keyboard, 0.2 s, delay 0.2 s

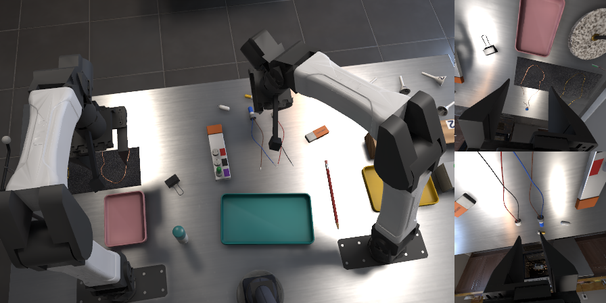R 99 819 453, -7 93 36, -99 -1 -16, 36. L -263 777 297, 3 100 1, -99 3 -14, 75. Camera 1751, 0 92 39, 100 0 0

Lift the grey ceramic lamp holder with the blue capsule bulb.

R> a7 f10 w4 i2 e1 j1
